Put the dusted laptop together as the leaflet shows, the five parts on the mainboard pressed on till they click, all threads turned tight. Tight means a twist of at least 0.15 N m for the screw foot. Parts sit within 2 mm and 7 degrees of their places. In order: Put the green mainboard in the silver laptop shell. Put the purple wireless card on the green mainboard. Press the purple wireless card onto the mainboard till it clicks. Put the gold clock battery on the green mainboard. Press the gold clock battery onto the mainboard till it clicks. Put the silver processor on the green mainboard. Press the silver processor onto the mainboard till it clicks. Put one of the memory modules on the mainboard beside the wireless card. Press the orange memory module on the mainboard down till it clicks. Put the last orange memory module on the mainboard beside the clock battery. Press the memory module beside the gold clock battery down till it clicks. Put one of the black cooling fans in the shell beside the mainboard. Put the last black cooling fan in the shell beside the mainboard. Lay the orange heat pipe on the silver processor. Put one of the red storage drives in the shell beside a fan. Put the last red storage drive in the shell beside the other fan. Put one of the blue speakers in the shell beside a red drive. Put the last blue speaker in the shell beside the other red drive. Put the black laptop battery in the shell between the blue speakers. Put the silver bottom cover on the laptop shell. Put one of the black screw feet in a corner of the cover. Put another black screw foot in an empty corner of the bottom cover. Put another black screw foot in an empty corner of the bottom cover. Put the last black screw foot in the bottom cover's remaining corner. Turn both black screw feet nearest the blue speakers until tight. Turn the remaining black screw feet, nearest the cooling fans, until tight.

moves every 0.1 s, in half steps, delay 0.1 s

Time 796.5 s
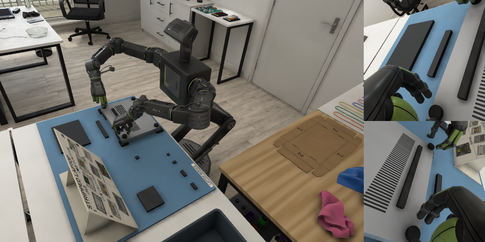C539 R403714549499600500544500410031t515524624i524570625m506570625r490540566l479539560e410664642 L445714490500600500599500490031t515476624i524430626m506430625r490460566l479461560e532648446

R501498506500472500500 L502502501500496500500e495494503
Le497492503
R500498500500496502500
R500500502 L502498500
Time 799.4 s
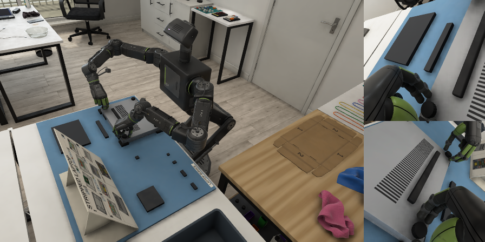C539 R403718549499600500559500419031t515524624i524570625m506570625r490540566l479539560e409666638 L445720490500600500600500494031t515476624i524430626m506430625r490460566l479461560e533677444

hold
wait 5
R502498500500502500500t500504500i500495500m500495500 Lt500495500i500506500m500505500
R502498500500504500500 L502498501500502500500
R502498501500504500500t500504500i499494500m500495500 L502498501500504500500i500506500m500506500
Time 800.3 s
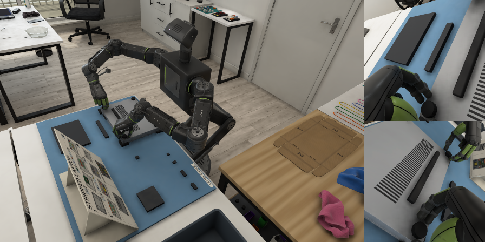C539 R403718549499600500559500419030t515524624i524569626m506569625r490540566l479539560e409666638 L445720490500600500600500494029t515475624i524431626m506431626r490460566l479461560e533677444

R502496501500504500500t500504500i499494500m500495500 L502498500500506500500t500496500i500506500m500506500
R502498500498506500500i500494500m500495500 Lt500501500i500506500m500503500
R500498500498510500500t500499500i500499500m500499500 L502498500500510500500t500499499i499502499e502492500
R500498502500538500500t500505499i500498499m500498499r500500499l500500499 L502498500500538500500t500494498i499503498m500503498l500499499e506484499
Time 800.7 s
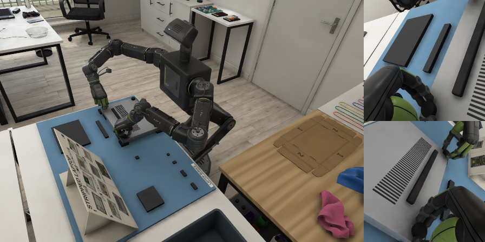C539 R403718549500600499556500417020t515527624i524562626m506564626r490540566l479539560e409666639 L445720490500600500600500490020t515472625i524438626m506436626r490460566l479461560e533677444

R500498502502566501500t501510498i499496498m500496498r500500497l501500497 L502500500500566500500t501488497i499504498m500505497r500500497l501500497
R502498501500578500500t501512497i499493498m500494497 L502498501500578500500t501486497i499507498m500506497
R502498501498578500500r500500497l501501497 L502498501500578500500t500488497r500500497l501499497
R502496500500574500500t502512497i498491498m500493498r500500497l501500497 L500498502500576502500r500500497l501499497
